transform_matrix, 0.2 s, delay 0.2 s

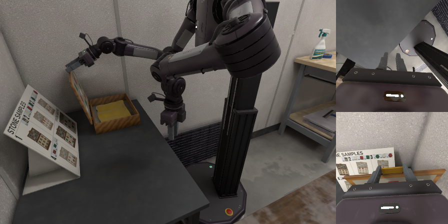R 746 -104 1120, 86 29 -42, 32 -95 0, 60. L 282 250 940, 0 0 -100, -58 -81 0, 22. Base. Camera 362 844 1393, -9 -86 -50, -99 11 -1
right matrix: 0.403 0.316 0.859 0.746 0.132 -0.949 0.287 -0.104 0.906 -0.002 -0.424 1.120; gripper: 0.060
left matrix: 0.813 -0.582 0.002 0.282 -0.582 -0.813 0.002 0.250 0.000 -0.003 -1.000 0.940; gripper: 0.022
base: 0.000 0.000 0.000

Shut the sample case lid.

right matrix: 0.439 0.320 0.839 0.678 0.151 -0.947 0.282 -0.127 0.886 0.003 -0.464 1.124; gripper: 0.055
left matrix: 0.813 -0.583 0.002 0.282 -0.583 -0.813 0.002 0.250 0.000 -0.003 -1.000 0.940
